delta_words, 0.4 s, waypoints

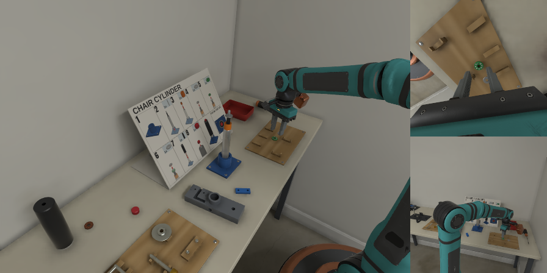R 319 619 884, 0 100 0, -57 0 82, 35. Base. Camera 1455, 2 60 80, 100 -3 0

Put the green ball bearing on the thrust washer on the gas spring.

R left 2 down 36 near 1 tipaway 0 B500500500
